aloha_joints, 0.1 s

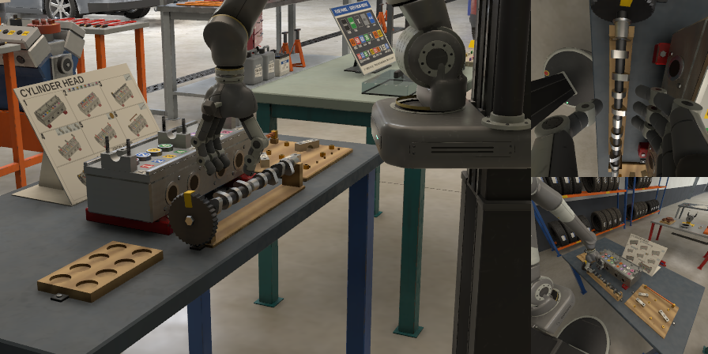R joints -4 18 -11 130 -3 38 4, 458 -42 139, 0 0 -100, 90 -43 0, 51, tips 0 -41 175, 30 34 178, 0 34 177, -30 34 177. Torso joints 806. Base. Camera 327 1646 614, 3 -96 -29, -100 -3 -1
[-0.065, 0.321, -0.187, 2.265, -0.057, 0.655, 0.072, 0.33, 0.000, -0.041, 0.175, 0.030, 0.034, 0.178, 0.000, 0.034, 0.177, -0.030, 0.034, 0.177, 0.806, 0.000, 0.000, 0.000]

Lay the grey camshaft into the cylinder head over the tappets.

[-0.059, 0.342, -0.182, 2.268, -0.040, 0.626, 0.071, 0.27, 0.000, -0.028, 0.173, 0.030, 0.028, 0.177, 0.000, 0.029, 0.176, -0.030, 0.029, 0.176, 0.806, 0.000, 0.000, 0.000]
